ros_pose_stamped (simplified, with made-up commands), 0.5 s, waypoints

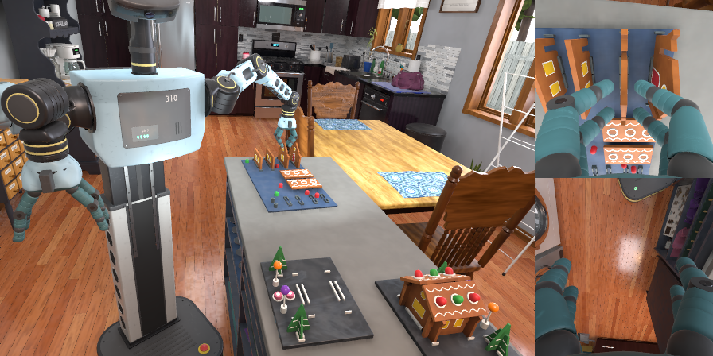R 330 -289 291, 0 0 -100, 36 93 0, 112, tips 19 -66 131, 19 66 131, -19 66 131, -19 -66 131. L -108 736 120, 0 0 -100, 44 90 0, 22, tips 19 19 131, 19 -19 131, -19 -19 131, -19 19 131. Base. Camera 935 -371 653, -65 63 -43, 67 74 8
right_pose: {position: {x: 0.3303, y: -0.2894, z: 0.2906}, orientation: {x: -0.181, y: -0.983, z: 0.001, w: 0.001}}
right_gripper: {position: 0.1117}
right_thumb: {thumb_x: 0.0186, thumb_y: -0.0659, thumb_z: 0.1311}
right_index: {index_x: 0.0186, index_y: 0.0658, index_z: 0.1312}
right_middle: {middle_x: -0.0186, middle_y: 0.0658, middle_z: 0.1312}
right_ring: {ring_x: -0.0186, ring_y: -0.0658, ring_z: 0.1312}
left_pose: {position: {x: -0.1079, y: 0.7361, z: 0.1197}, orientation: {x: 0.225, y: 0.974, z: -0.002, w: 0.000}}
left_gripper: {position: 0.0217}
left_thumb: {thumb_x: 0.0186, thumb_y: 0.0190, thumb_z: 0.1308}
left_index: {index_x: 0.0186, index_y: -0.0188, index_z: 0.1311}
left_middle: {middle_x: -0.0186, middle_y: -0.0192, middle_z: 0.1310}
left_ring: {ring_x: -0.0186, ring_y: 0.0192, ring_z: 0.1309}
base: {forward: 0.0000, left: 0.0000, turn_left: 0.000}

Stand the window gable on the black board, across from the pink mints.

right_pose: {position: {x: 0.3301, y: -0.2892, z: 0.2907}, orientation: {x: -0.181, y: -0.983, z: 0.000, w: 0.002}}
right_index: {index_x: 0.0186, index_y: 0.0657, index_z: 0.1312}
right_middle: {middle_x: -0.0186, middle_y: 0.0657, middle_z: 0.1312}
right_ring: {ring_x: -0.0186, ring_y: -0.0657, ring_z: 0.1312}
left_pose: {position: {x: -0.1080, y: 0.7366, z: 0.0987}, orientation: {x: 0.225, y: 0.974, z: -0.001, w: -0.001}}
left_gripper: {position: 0.0218}
left_thumb: {thumb_x: 0.0186, thumb_y: 0.0187, thumb_z: 0.1308}
left_index: {index_x: 0.0186, index_y: -0.0195, index_z: 0.1310}
left_middle: {middle_x: -0.0186, middle_y: -0.0192, middle_z: 0.1309}
base: {forward: -0.0001, left: 0.0001, turn_left: 0.000}
